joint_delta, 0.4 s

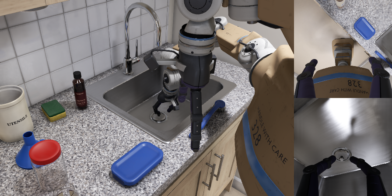R joints 44 86 -68 111 -70 -30 96, 255 -574 87, 9 -31 -95, 96 29 0, 34, tips 0 -26 146, 0 25 146. L joints 165 -14 -121 79 -38 78 -68, 284 -15 496, 0 0 -100, 0 -100 0, 126, tips 0 75 146, 0 -74 147. Torso joints 516. Camera 390 399 832, -5 -82 -57, -100 5 1

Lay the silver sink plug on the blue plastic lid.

R466490481373616529369500t500500500i500500500 L500500500500500499500500
